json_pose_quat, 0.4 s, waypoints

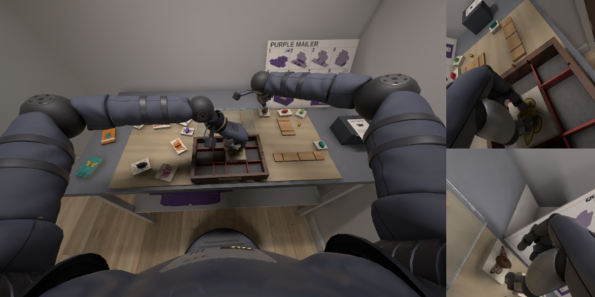R 694 -246 60, -3 -43 -90, 100 -7 0, 21, tips 15 23 125, 15 74 126, 6 43 75, -10 40 66, -21 39 60. L 442 -75 61, 0 -3 -100, -3 100 -3, 2, tips 15 -34 124, 16 -56 125, 6 -45 62, -10 -42 56, -22 -42 51. Base. Camera 123 -5 525, 58 -4 -81, -6 -100 0
{"right": {"position": [0.694, -0.246, 0.060], "rotation": [0.152, 0.715, 0.663, -0.163], "gripper": 0.021, "thumb": [0.015, 0.023, 0.125], "index": [0.015, 0.074, 0.126], "middle": [0.006, 0.043, 0.075], "ring": [-0.010, 0.040, 0.066], "little": [-0.021, 0.039, 0.060]}, "left": {"position": [0.442, -0.075, 0.061], "rotation": [0.001, 0.014, -1.000, 0.014], "gripper": 0.002, "thumb": [0.015, -0.034, 0.124], "index": [0.016, -0.056, 0.125], "middle": [0.006, -0.045, 0.062], "ring": [-0.010, -0.042, 0.056], "little": [-0.022, -0.042, 0.051]}, "base": [0.000, 0.000, 0.000]}

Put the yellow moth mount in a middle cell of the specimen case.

{"right": {"gripper": 0.015, "thumb": [0.015, 0.026, 0.124], "index": [0.015, 0.066, 0.125], "middle": [0.006, 0.043, 0.073], "ring": [-0.009, 0.040, 0.066], "little": [-0.021, 0.038, 0.060]}, "left": {"position": [0.443, -0.075, 0.051], "rotation": [-0.003, 0.014, -1.000, 0.014], "gripper": 0.000, "thumb": [0.017, -0.044, 0.121], "index": [0.018, -0.045, 0.122], "ring": [-0.010, -0.043, 0.056]}}
